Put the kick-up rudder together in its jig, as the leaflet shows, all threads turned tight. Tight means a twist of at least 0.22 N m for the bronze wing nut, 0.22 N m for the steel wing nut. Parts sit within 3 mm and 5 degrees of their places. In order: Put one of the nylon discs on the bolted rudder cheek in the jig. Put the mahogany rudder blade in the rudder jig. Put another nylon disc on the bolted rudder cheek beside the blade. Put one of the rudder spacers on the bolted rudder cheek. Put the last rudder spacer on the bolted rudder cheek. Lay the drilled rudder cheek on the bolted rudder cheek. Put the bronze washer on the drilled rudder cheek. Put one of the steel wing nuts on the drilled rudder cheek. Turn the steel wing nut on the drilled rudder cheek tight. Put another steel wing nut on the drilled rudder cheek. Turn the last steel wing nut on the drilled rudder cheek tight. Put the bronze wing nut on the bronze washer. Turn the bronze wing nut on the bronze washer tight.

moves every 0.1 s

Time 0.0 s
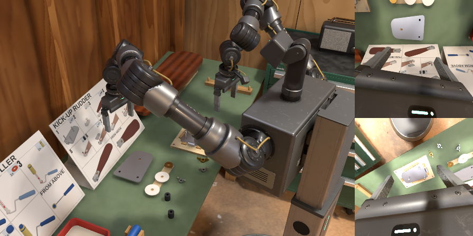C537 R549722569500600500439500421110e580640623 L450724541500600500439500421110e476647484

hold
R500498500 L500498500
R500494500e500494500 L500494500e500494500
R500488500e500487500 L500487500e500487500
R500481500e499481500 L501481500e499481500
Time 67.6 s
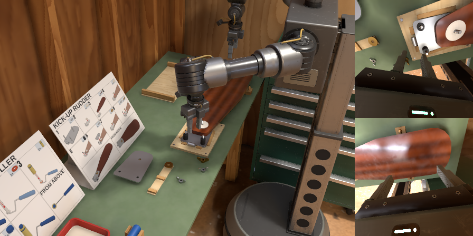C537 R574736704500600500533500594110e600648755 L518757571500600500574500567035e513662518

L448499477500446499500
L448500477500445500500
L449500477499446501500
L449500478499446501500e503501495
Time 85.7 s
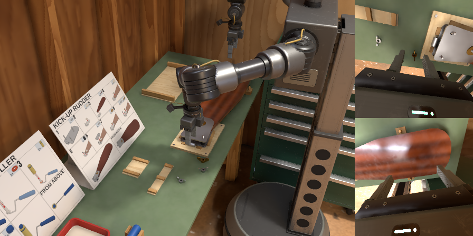C537 R574736704500600500533500594110e600648755 L515757553500600500545500589046e520659503

L481502436500502500500e533498451
L481505436500502500500e533498456
L483515443
L487530455
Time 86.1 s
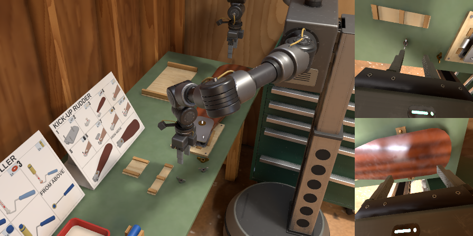C537 R574736704500600500533500594110e600648755 L508761529500600500547500588046e532659485

L492539471
L496539486
L498527496
L500513500500501500500
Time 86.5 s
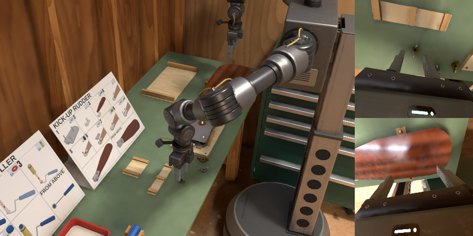C537 R573736704500600500533500594110e600648755 L506775523500600500547500588046e533666484

hold
L501500501
hold
hold
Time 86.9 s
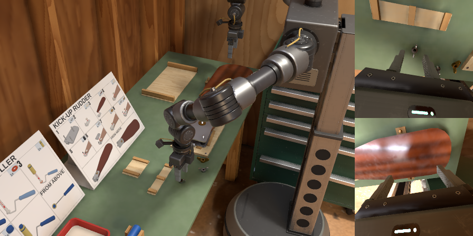C537 R574736704500600500533500594110e600648755 L507775523500600500548500588046e533666485

hold
L499505501500502501494
L499511502500503501500
L500515501
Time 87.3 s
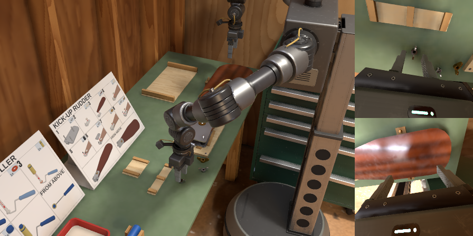C537 R574736704500600500533500594110e600648755 L506778524500600500550500587040e533667485

L500515500500501500500
L500514500
L500512500
L500507500
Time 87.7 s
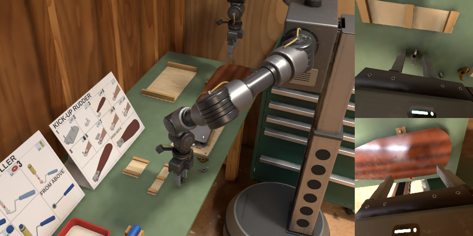C537 R574736704500600500533500594110e600648755 L506783524500600500550500586040e531671487

hold
hold
L500500500
hold
L500500500500500500460
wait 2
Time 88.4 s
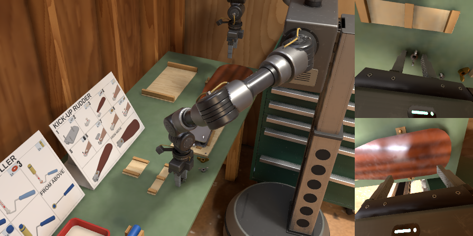C537 R574736704500600500533500594110e600648755 L506783524500600500550500586038e531671487

hold
hold
hold
L500492500
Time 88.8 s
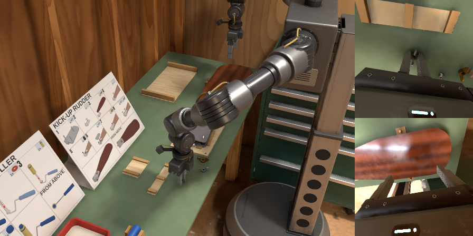C537 R574736704500600500533500594110e600648755 L506783524500600500550500586017e531671487

L500478500
L500461501
L501447501
L502445510
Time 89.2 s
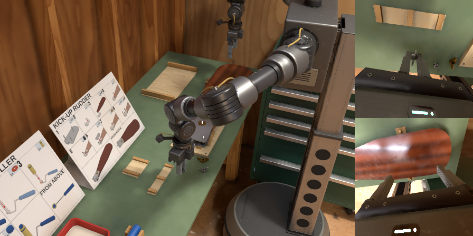C537 R574736704500600500533500594110e600648755 L506767524499600500550500586017e534665483

L504453526
L505469542
L505485553e470492534
L505496557e466496542
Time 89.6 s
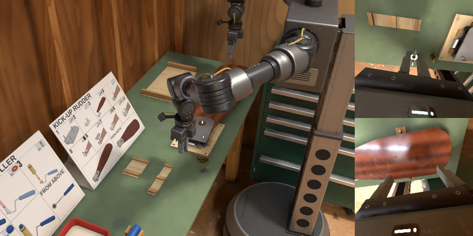C537 R574736704500600500533500594110e600648755 L508756541500600500550501586017e529659489

L506500558e468500545
L507501557e470502547
L508500558
L507499558
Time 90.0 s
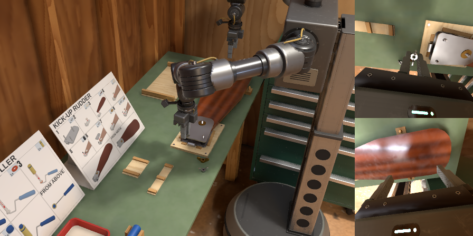C537 R574736704500600500533500594110e600648755 L511756564500600499550501586017e517659508

L507499557
L506500551
L505500541
L503500527
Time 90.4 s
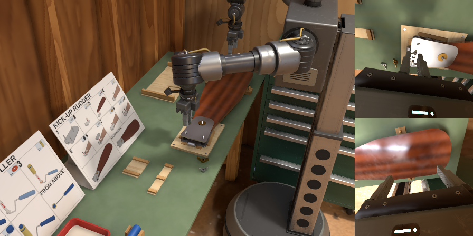C537 R573736704500600500533500594110e600648755 L514756583500600499550501586017e511661527

hold
L501500503
hold
hold
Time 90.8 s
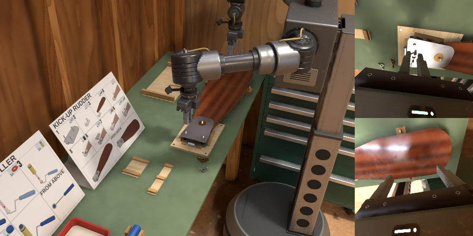C537 R574736704500600500533500594110e600648755 L514756584500600500550500586017e510661530

L497514502e499506506
L495528503
L496531502
L498522501
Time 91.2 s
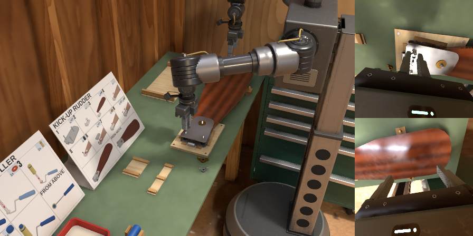C537 R574736704500600500533500594110e600648755 L513764585500600499550500586017e510666533

L500511500
hold
hold
L500500500
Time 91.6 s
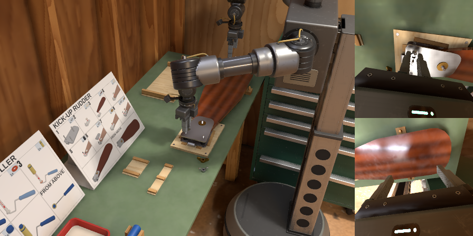C537 R574736704500600500533500594110e600648755 L513767585500600500550500586017e510668533

hold
L500502500
L500503500
L500505500
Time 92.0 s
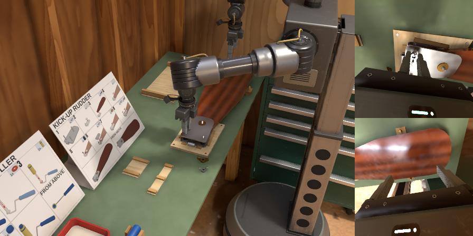C537 R574736704500600500533500594110e600648755 L512768586500600500550500586017e510668533

L500505500
L501506499
L500506499
L500505499
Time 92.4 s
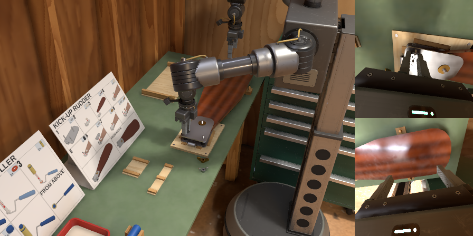C537 R574736704500600500533500594110e600648755 L512770586500600500550500586017e510670533

hold
L500500499
hold
hold
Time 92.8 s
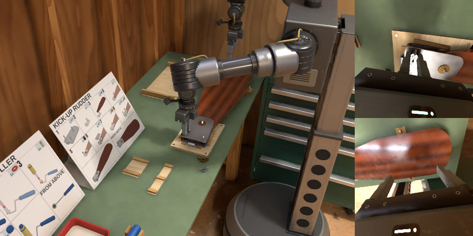C537 R574736704500600500533500594110e600648755 L512770586500600500550500586017e510670533

hold
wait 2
L501500499500513500500
L501501499499526500500
L500501499499533500500
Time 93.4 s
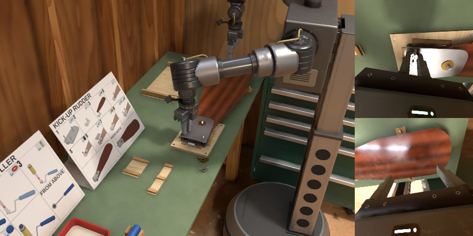C537 R574736704500600500533500594110e600648755 L512770586500600500568501574017e510669534

L500501499500534500500
L500501499500535500500
L501501499500532500500
L501501499499522500500
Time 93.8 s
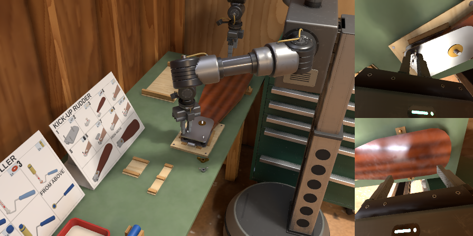C537 R574736704500600500533500594110e600648755 L512770586499600500593501538017e510668534

hold
hold
hold
L501501499500500499525
hold
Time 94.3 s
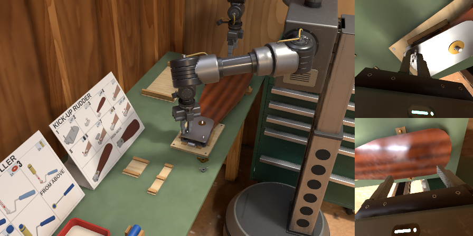C537 R574736704500600500533500594110e600648755 L512770586500600500594500534017e510668535

hold
hold
hold
hold
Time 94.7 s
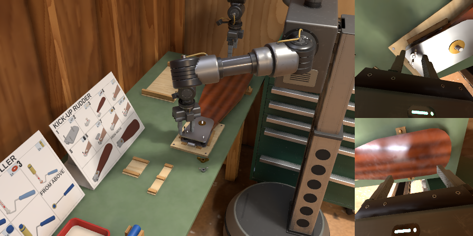C537 R574736704500600500533500594110e600648755 L513771585500600500594500534042e510668535

L499499495500499500500
L499497484500496500500e502494485
L496497477500494500500
L492498478500494500500
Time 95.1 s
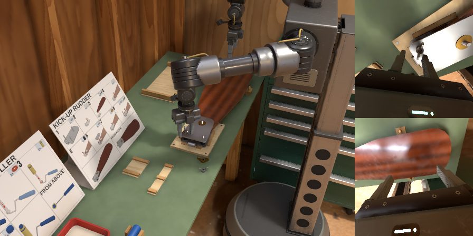C537 R574736704500600500533500594110e600648755 L512770580500600499593500538042e510666530

L486500485500494500500
L482500492500494500500
L481500500500494500500
L482500509500493500500
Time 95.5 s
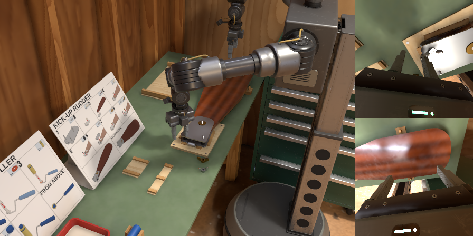C537 R574736704500600500533500594110e600648755 L506770576501600500589500545042e511666527

L485500517500493501500
L488500522500494501500
L494500522500494501500
L503500520500493500500
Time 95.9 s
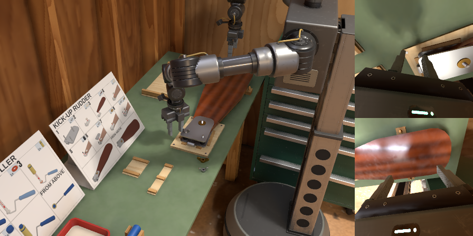C537 R574736704500600500533500594110e600648755 L501770585500600499584500554041e510667534

L513501515500493500500
L518500509500494500500
L521500502501494500500
L522500493501494500500
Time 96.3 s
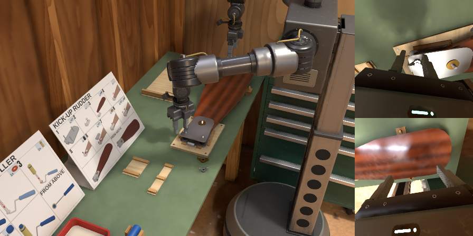C537 R573736704500600500533500594110e600648755 L508770587500600500579500561041e509668536

L521501484500493500500
L519501478500494499500
L513501476500494499500
L502500477500494500500e504496481
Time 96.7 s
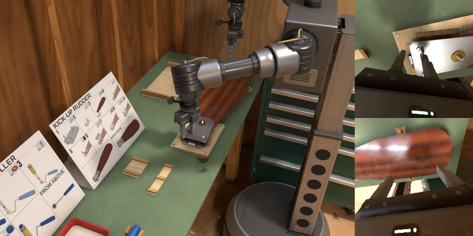C537 R574736704500600500533500594110e600648755 L514770580500600500573500568042e511669528

L493500481499494500500
L486500486499494500500
L482500493500494500500
L479500502500493500500
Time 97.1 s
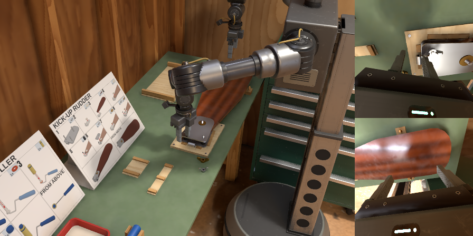C537 R574736704500600500533500594110e600648755 L508770575500600500567500574042e512668524

L480500510500493500500
L482500516500494500500
L488500519500494500500
L496500520500493500500
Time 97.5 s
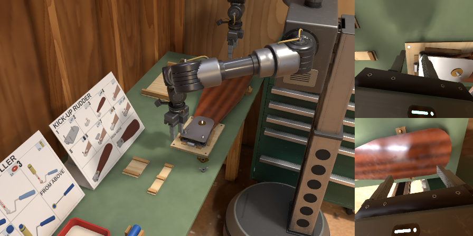C537 R574736704500600500533500594110e600648755 L503770580500600500561500579041e511669529

L506500518500493500500
L513500515500494501500
L519500509500494501500
L524500501500494500500
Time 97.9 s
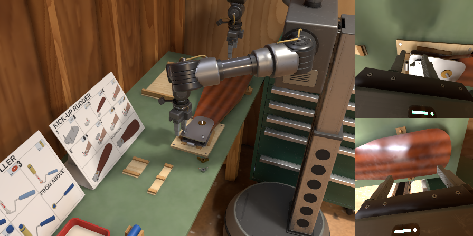C537 R573736704500600500533500594110e600648755 L507770585500600499553501585041e510670534

L525500493501494499500
L525500486500494499500
L520501481500494500500
L510501480500494500500
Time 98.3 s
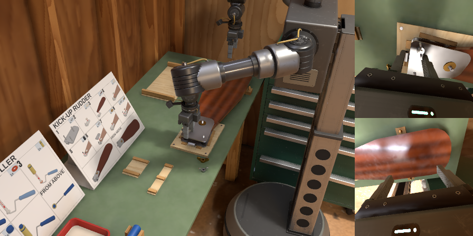C537 R574736704500600500533500594110e600648755 L516771580500600500546500589042e511671529

L499500480500493500500
L492500482500493500500
L486500486500494500500e503496489
L481501494500494500500e500495498
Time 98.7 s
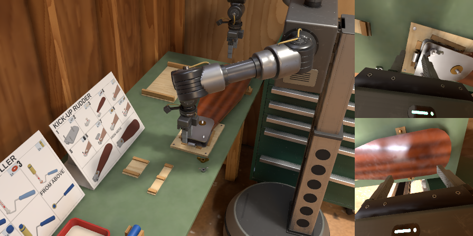C537 R574736704500600500533500594110e600648755 L512771574500600500538500593042e513671522

L477500503500494500500
L477500509500494500500
L481500514500493500500
L489500518500493500500
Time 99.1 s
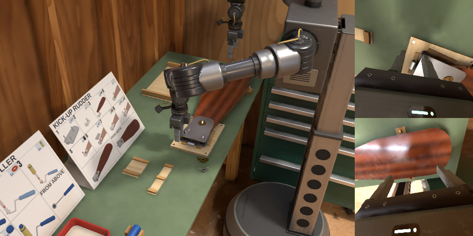C537 R574736704500600500533500594110e600648755 L504771578501600500529500596041e512670525

L500500519500494500500
L507500518500494501500
L515500515500493501500
L521500509500493500500
